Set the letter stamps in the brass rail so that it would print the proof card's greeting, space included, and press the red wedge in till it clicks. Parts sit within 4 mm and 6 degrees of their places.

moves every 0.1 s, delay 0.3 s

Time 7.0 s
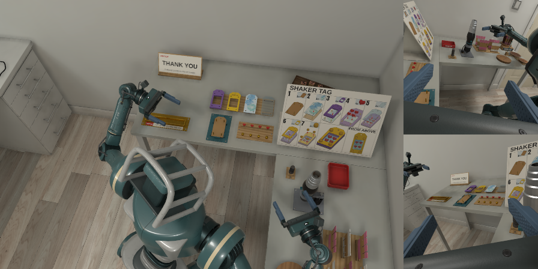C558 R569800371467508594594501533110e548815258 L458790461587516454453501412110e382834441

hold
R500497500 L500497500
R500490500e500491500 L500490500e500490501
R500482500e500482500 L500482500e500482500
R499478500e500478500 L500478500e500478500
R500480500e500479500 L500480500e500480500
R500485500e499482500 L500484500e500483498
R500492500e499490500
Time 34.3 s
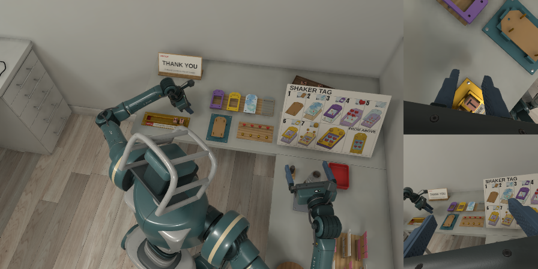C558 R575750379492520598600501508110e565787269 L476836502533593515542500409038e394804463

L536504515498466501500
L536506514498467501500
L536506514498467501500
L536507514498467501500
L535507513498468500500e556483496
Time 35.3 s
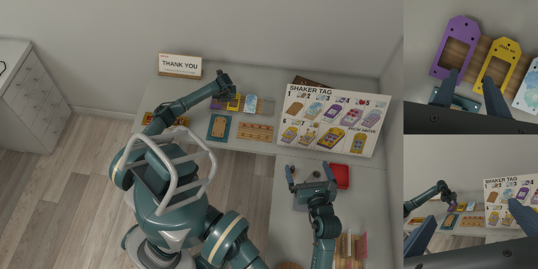C558 R575751379492520598600501508110e565787269 L515841517497596528600501508038e454800464

L499501501500500500500
L500500500
B501500499
B507501495
B519501487
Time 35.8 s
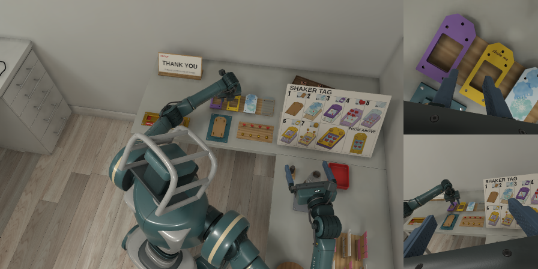C558 R575751379492520598600501508110e565787269 L516841518496596528599500515038e455799464

B532502478
B543502470
B552503464
B558503460
B561503457
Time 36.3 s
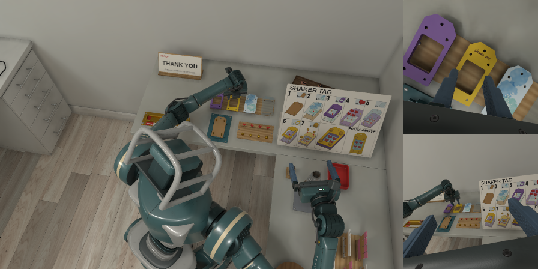C558 R582750381497520598600500503110e567787273 L530841523497596528600500510038e470799474

B561503457
B559503459
B554502463
L500500500 B546502468
B535502475
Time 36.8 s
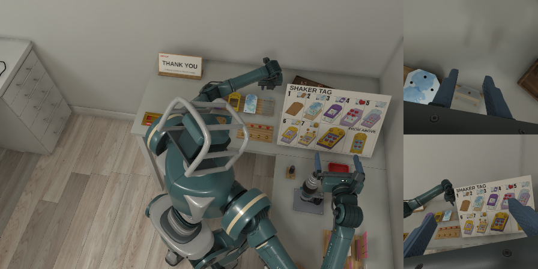C558 R605751387512520597599501488110e574787283 L577841535502596528600500494038e510799497

B522501483
B510500492
hold
hold
hold
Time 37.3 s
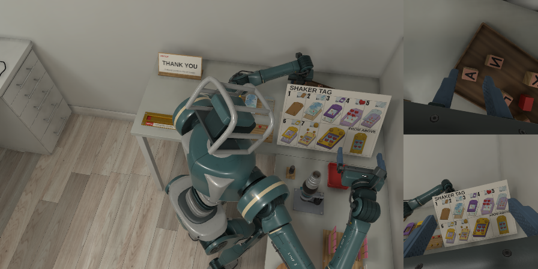C558 R621751389521520596598501478110e578787287 L607842539504596527599500484038e532799506

hold
hold
hold
L497508501500500500495
L494515501499499500500
L495517501
